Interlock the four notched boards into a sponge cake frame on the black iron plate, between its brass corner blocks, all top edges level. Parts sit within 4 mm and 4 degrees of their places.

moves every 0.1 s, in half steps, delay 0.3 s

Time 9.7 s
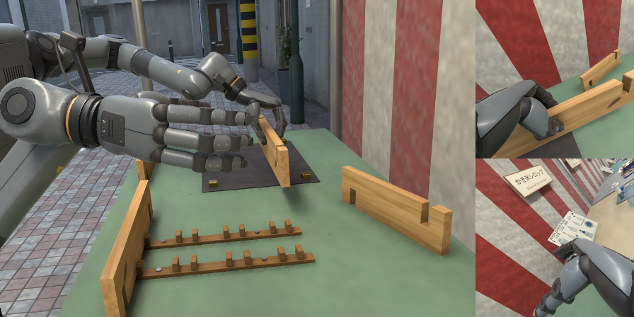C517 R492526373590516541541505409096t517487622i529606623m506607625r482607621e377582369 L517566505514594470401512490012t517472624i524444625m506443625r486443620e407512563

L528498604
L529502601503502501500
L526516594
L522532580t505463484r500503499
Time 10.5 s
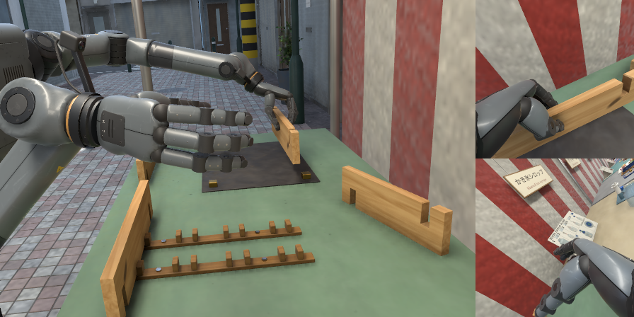C517 R492526373590516541541505409096t517487622i529606623m506607625r482607621e377582369 L529570548513594470401511492012t517472624i524444625m506444625r486443620e410511562

L497498499
hold
L500500500
L502502499501498502500
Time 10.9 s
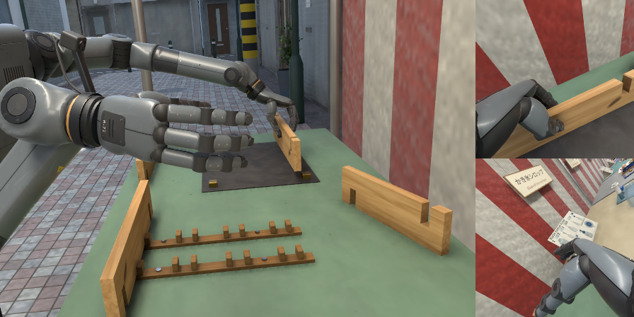C517 R492526373590516541541505409096t517487622i529606623m506607625r482607621e377582369 L530575550513594470401511492012t517472624i524444625m506443625r486442620e412512561

L504506500502498504500
L504512500
L502518499501500502500
L500520500t506464484m500514493
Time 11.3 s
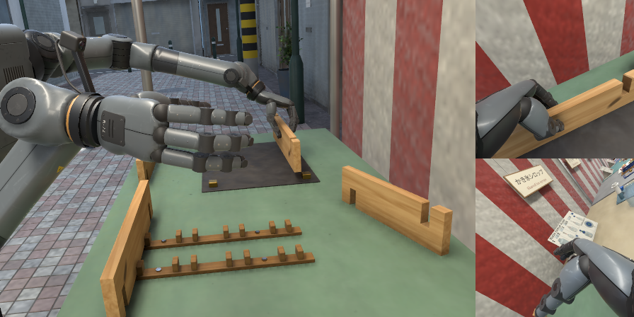C517 R492526373590516541541505409096t517487622i529606623m506607625r482607621e377582369 L530576550513595470401511491012t517472624i524444625m506443625r486442620e412513561

L500516500
L500512500
L500508500
hold
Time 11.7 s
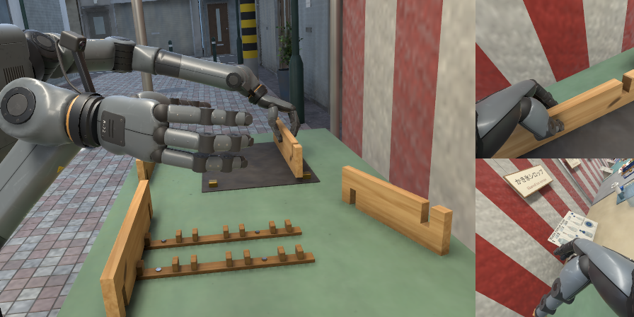C517 R492526373590516541541505409096t517487622i529606623m506607625r482607621e377582369 L530580551511595471401509491012t517472624i524444625m506444625r486443620e413515560

hold
Lt502481495i499511496m500507497r500501500
L500500500t500501500i500501500m500501500r500501500
Li500499500m500499500r500499500
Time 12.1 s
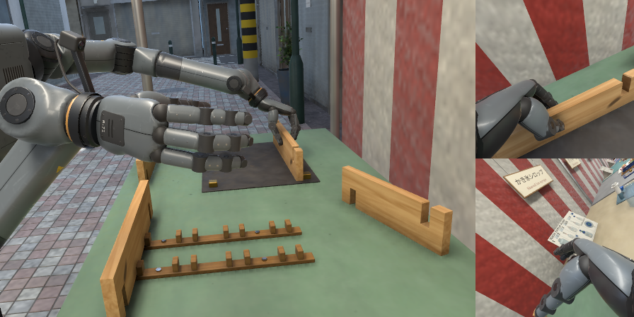C517 R492526373590516541541505409096t517487622i529606623m506607625r482607621e377582369 L530581551512595471401509491012t517472624i524444625m506444625r486443620e414516560

Lt500501500i500498500m500498500r500498500
Lt500500499i500498500m500498500r500497500
L500496500t500501500i500497500m500497500r500497500
R500500500 L500476500t500506500i501490500m500490500r499491500
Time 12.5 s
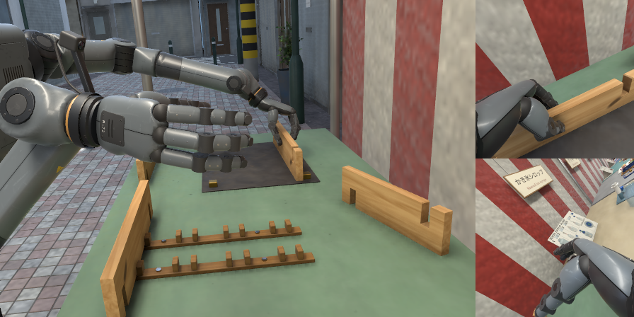C517 R492526373590516541541505409096t517487622i529606623m506607625r482607621e377582369 L530581551511595471401509491015t517475624i524443625m506443625r486443620e414516560

L503454497t500510500i501485500m500487500r499487500
L507434481500498500500t500511500i502484500m500486500
L513430461502494499500t500505500m500489500r499489500
L523446434501492497500
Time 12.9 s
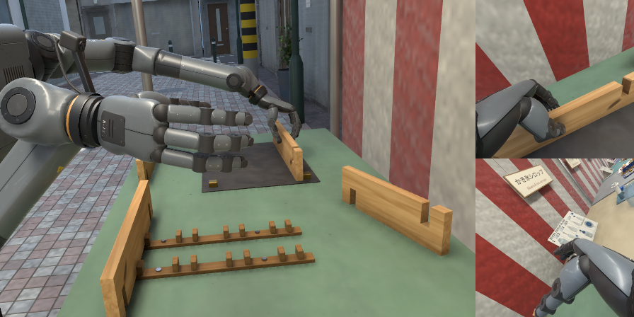C517 R492526373590516541541505409096t517487622i529606623m506607625r482607621e377582369 L530578551511595471401509491026t517478624i525436625m506436625r486435620e413515560

L528470414499492498500
L534486403499492498500
L535492400499492498500
L533494401499490498500t500499500e541518474
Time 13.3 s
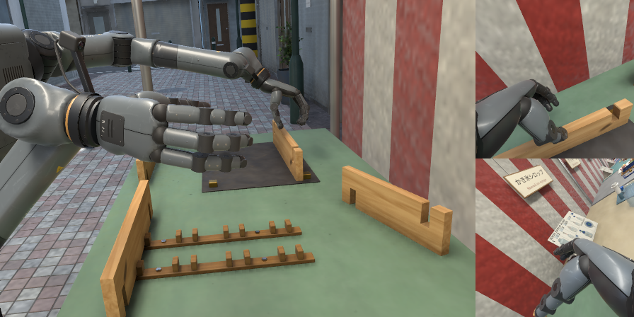C517 R492526373590516541541505409096t517487622i529606623m506607625r482607621e377582369 L534566540514595472401510486046t517485624i526422625m506422625r485422620e414511560

L533492401501490497500e549518468
L533492399501492497500e547528463
L533492401499492498500e550528457
L534492403499490498500e552520451
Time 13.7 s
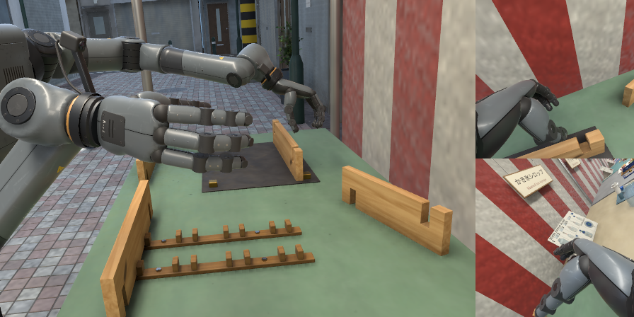C517 R492526373590516541541505409096t517487622i529606623m506607625r482607621e377582369 L541564519516595473403511480046t517485624i526422625m506422625r485422620e422515556

L533494401501490497500
L533492399501492497500
L533492401499492498500
L532492402499492498500
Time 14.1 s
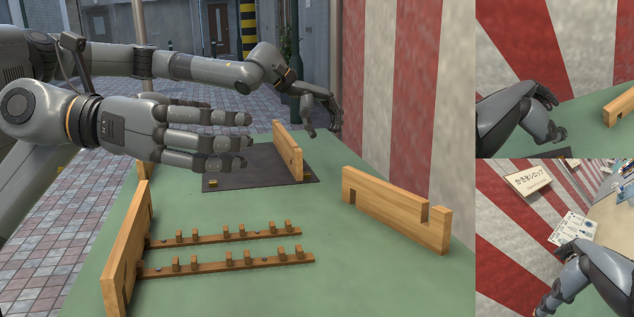C517 R492526373590516541541505409096t517487622i529606623m506607625r482607621e377583369 L549562497519595474404512473046t517484624i526422625m506422625r485422620e433520547

L532492402501490497500
L533494401501490497500e543502412
L533494401501492497500e540494406
L533494401501492497500e532490402
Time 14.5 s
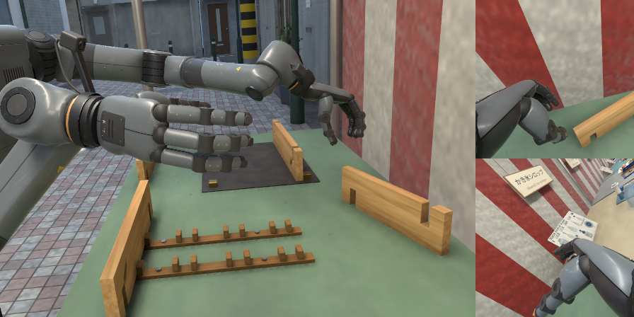C517 R492526373590516541541505409096t517487622i529606623m506607625r482607621e378583369 L556561476521594475406512467046t517484624i526422625m506422625r485422620e444523532

L532498402499490498500
L529510410498492496500
L525526425500494496500
L515536456501494497500
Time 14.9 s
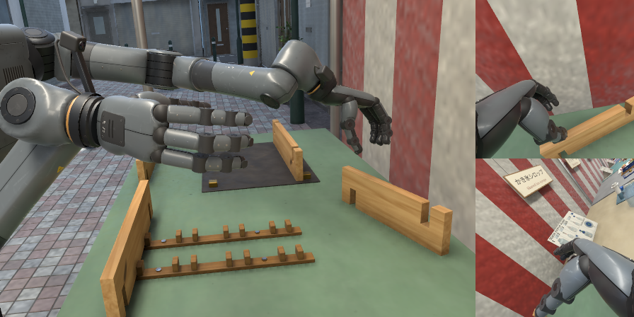C517 R492526373590516541541505409096t517487622i529606623m506607625r482607621e377582369 L564560454524594477409513461046t517484624i526422625m506422625r485422620e453523511

L506534484
L503522501
hold
hold
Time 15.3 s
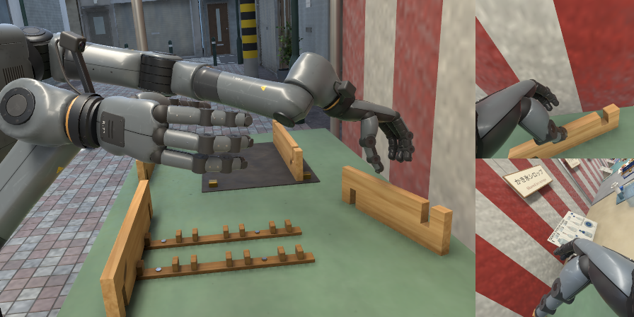C517 R492526372590516541541505409096t517487622i529606623m506607625r482607621e377582369 L568565440526594478411515457046t517484624i526422625m506422625r485422620e455523490

hold
L497522499t500497500i500504500m500503500r500502501
L496542502t500495500i499506500m500506500r500504501
L498552501t500494500i499506500r500505500
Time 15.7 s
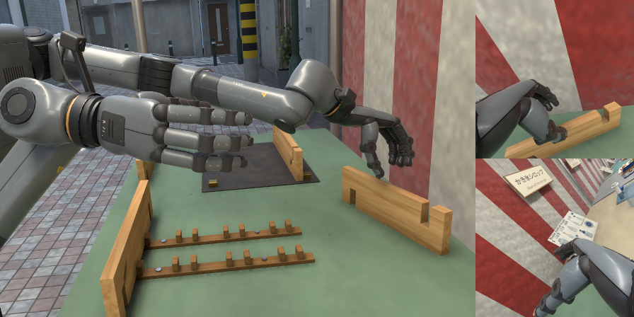C517 R492526373590516541541505409096t517487622i529606623m506607625r482607621e377582369 L568567441526594478411515457046t517484624i526422625m506422625r485422620e455524489

L501548502t500495500i499507500m500506500r500505500
L499544498t500495500i499507500m500506500r500505500
L500536500t500495500i499507500m500506500r500505500
L500526500t500495500i499507500m500506500r500505500
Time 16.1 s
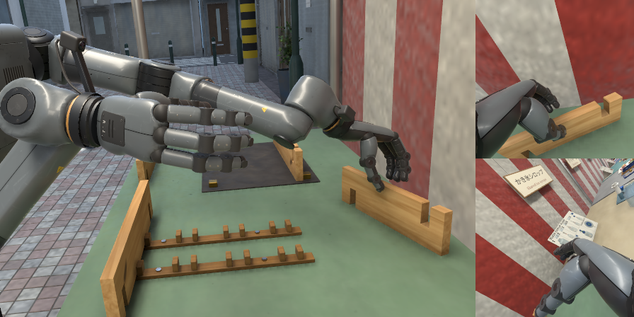C517 R492526373590516541541505409096t517487622i529606623m506607625r482607621e377582369 L568575441526594478411515457035t517479624i526428625m506428625r485426621e454527487

L500518500t500495500i499507500m500506500r500505500
Lt499495499i499507499m500506499r500505500
Lt500494499i499508499m500506499r500505500
Lt500499500i500502500m500505500r500505500
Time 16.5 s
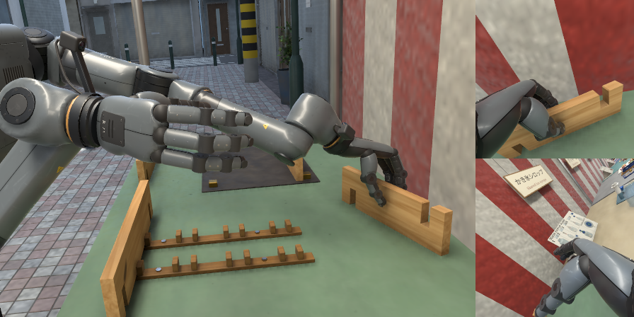C517 R492526373590516541541505409096t517487622i529606623m506607625r482607621e377582369 L568582441526594478411515457021t517474624i525437625m506435625r486432621e453531483

Lt500498499i500502499m500499500r501506500
Lt501485496i499509497m500502499r501509500
Lt503471489i499516493m500506496
Lt504463484i498521491m500510496r501507497
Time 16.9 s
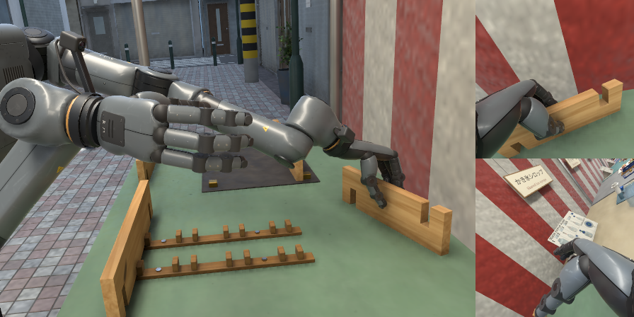C517 R492526373590516541541505409096t517487622i529606623m506607625r482607621e377582369 L568583441527594478411515457016t517473624i525441626m506441625r486438621e452531482

Lr501509496
Li498521490r501508497
Lr501507497
L499496503500502500500
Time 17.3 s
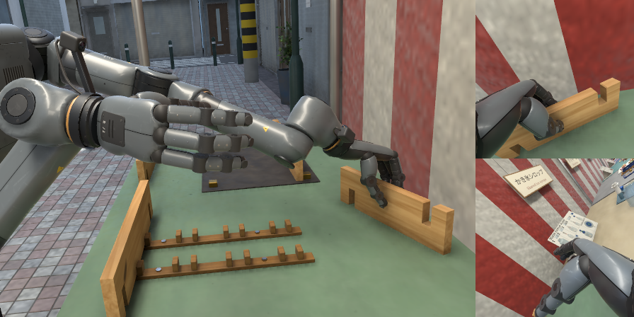C517 R492526373590516541541505409096t517487622i529606623m506607625r482607621e377582369 L568583441526594478411515457012t517470623i524442625m506442624r486442622e452531482

L497480503500506500500
L497464508500512500500e511484552
L487456519501522502500
L474456534501532502500
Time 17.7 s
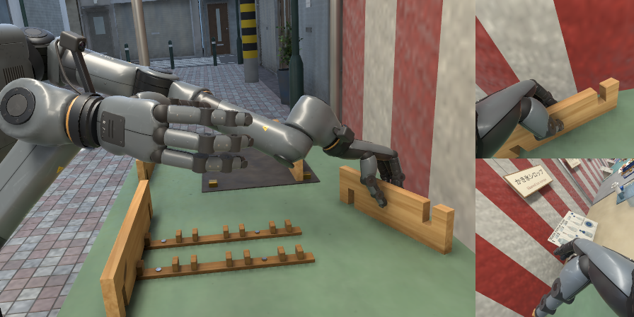C517 R492526372590516541541505409096t517487622i529606623m506607625r482607621e377582369 L568583441526594477411515458012t517471623i524442625m506442624r487443621e452531483

L464462545498538501500
L459468550498540501500
L457474551501540502500
L457476549501540502500
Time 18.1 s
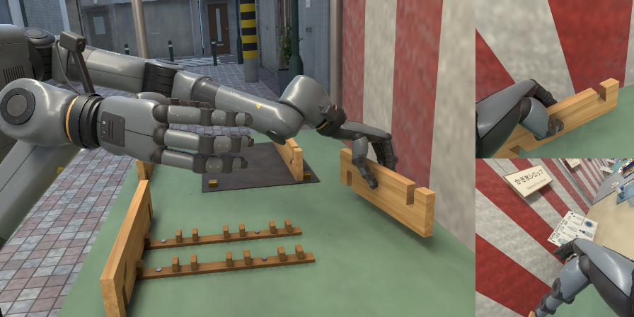C517 R492526372590516541541505409096t517487622i529606623m506607625r482607621e377582369 L564574446522594474404515475012t517471623i524442625m506442624r487443621e454528500

L457480549499540503500
L457480551499540503500e475464569
L458480552501540502500
L458480552501540502500
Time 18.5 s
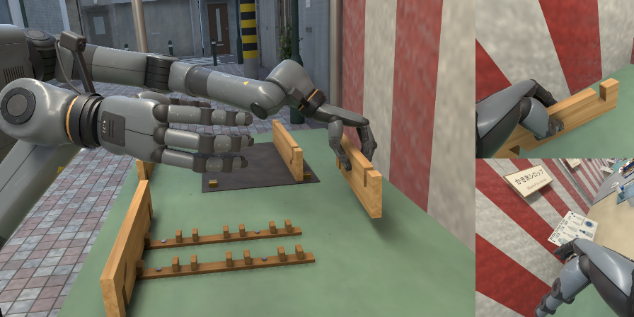C517 R492526373590516541541505409096t517487622i529606623m506607625r482607621e377582369 L554569456513594469401515504012t517471623i524442625m506442624r487443621e449526522

L457478551499540503500
L457478551499540503500
L459478550501540502500
L458480548501540502500
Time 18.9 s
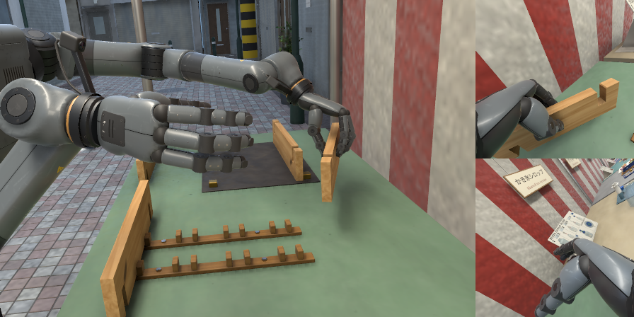C517 R492526373590516541541505409096t517487622i529606623m506607625r482607621e377582369 L545565467503595468406514532012t517471623i524442625m506442624r487443621e443519535

L457478551499540503500
L457478551499540503500
L457478549499540503500
L457480549499540503500
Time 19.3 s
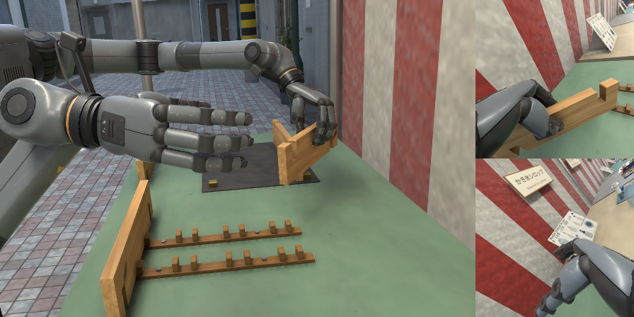C517 R492526373590516541541505409096t517487622i529606623m506607625r482607621e377582369 L536561478493595469419513557012t517471623i524443625m506442624r487443621e438517542

L459480550501540502500
L459478550501540502500
L457480549499540503500
L457480549499540503500
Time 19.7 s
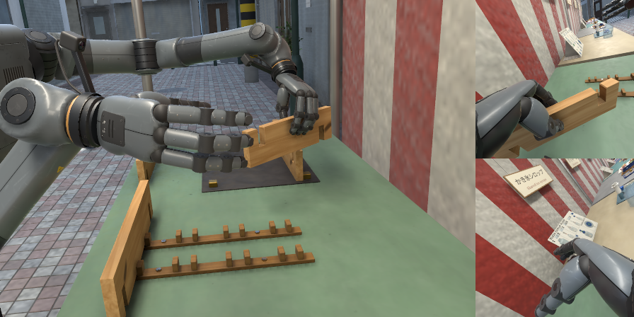C517 R492526373590516541541505409096t517487622i529606623m506607625r482607621e377582369 L526557489484595472439513578012t517471623i524443625m506442624r487443621e435516545

L457482549501540502500e507488497
L458486548501540502500e505488496
L458498548502538504500e506494495
L462512542500536504500e507502492
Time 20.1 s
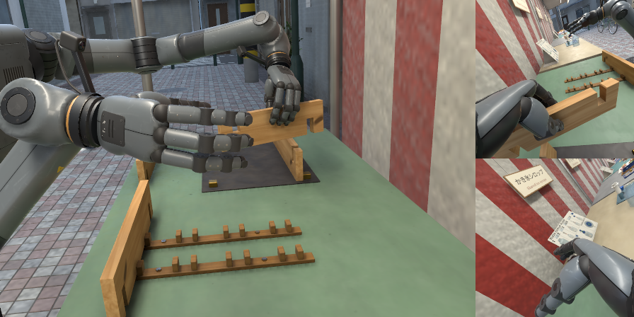C517 R492526373590516541541505409096t517487622i529606623m506607625r482607621e377582369 L516553500477595479464512593012t517471623i524443625m506442624r487443621e435515546

L477528526499524503500e504508494
L491534509t505464484i498520491m500506497
L496524502501504502500
hold
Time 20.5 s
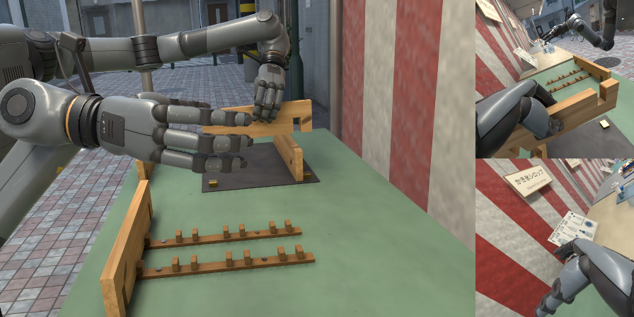C517 R492526373590516541541505409096t517487622i529606623m506607625r482607621e377582369 L508554510471595486490511599012t517471623i524443625m506442624r487443621e435514545

hold
hold
L500500500
L502504499
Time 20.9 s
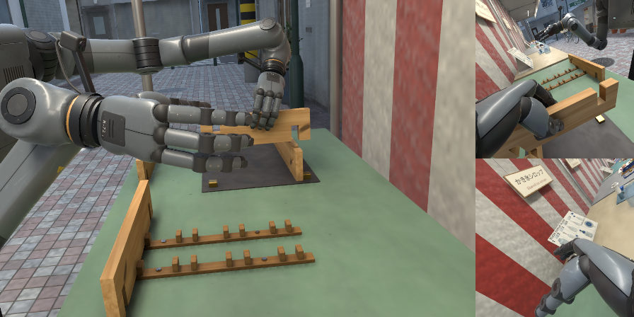C517 R492526373590516541541505409096t517487622i529606623m506607625r482607621e377582369 L507558510470594487492511599012t517471623i524442625m506442624r487443621e436516545

L503512497498502501500
L503520497
L501526497500502500500
L500530500
L500534500
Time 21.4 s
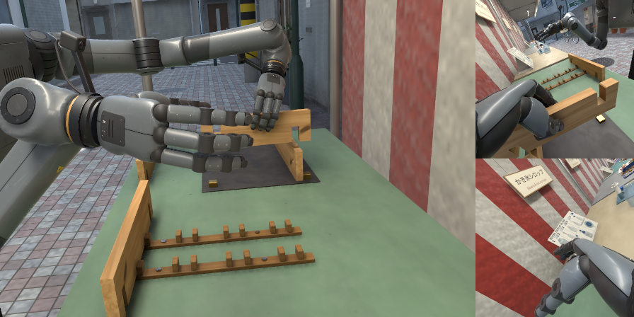C517 R492526373590516541541505409096t517487622i529606623m506607625r482607621e377582369 L508560510470594487493511599012t517471623i524442625m506442624r487443621e436516544

L499534498
L499530498
L498518501
L498506501
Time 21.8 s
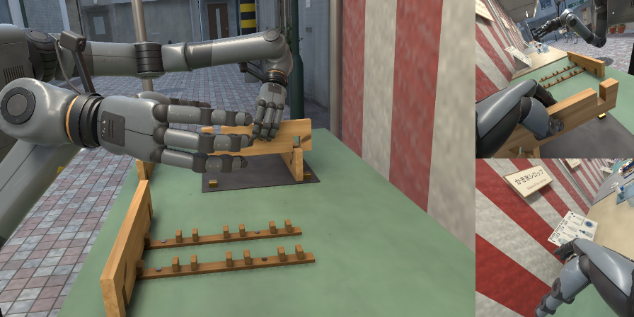C517 R492526373590516541541505409096t517487622i529606623m506607625r482607621e377582369 L508566510469594487494512599012t517471623i524442625m506442624r487443621e437519543

hold
hold
hold
L499502498
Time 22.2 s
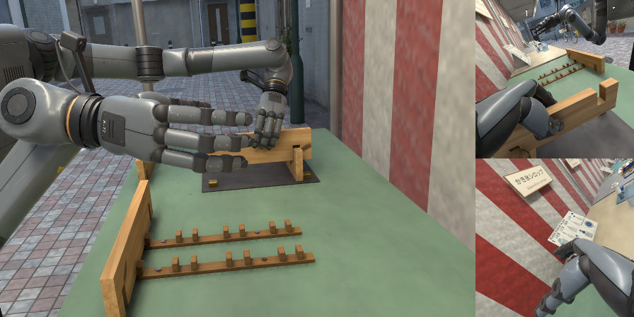C517 R492526373590516541541505409096t517487622i529606623m506607625r482607621e377582369 L508571510469594487494511599012t517471623i524442625m506442624r487443621e437521542

L499506498501500502500
L500510500
L502512499
L499520498
L498526501
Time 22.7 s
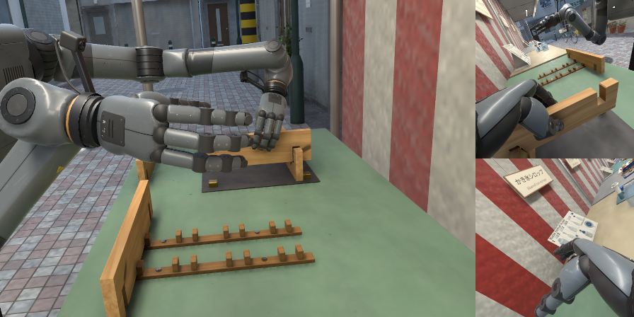C517 R492526373590516541541505409096t517487622i529606623m506607625r482607621e377582369 L508572510469594487494511599012t517471623i524442625m506442624r487443621e437522542

L498530501
L500530500
L499528498
L499522498
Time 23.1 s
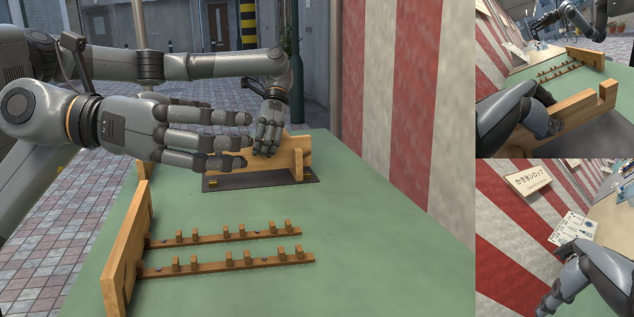C517 R492526373590516541541505409096t517487622i529606623m506607625r482607621e377582369 L508577510469594487494511599012t517471623i524442625m506442624r487443621e438523541

L500512500
hold
hold
R505496496492498502500 Lt503473490i499516494m500504499r500505498
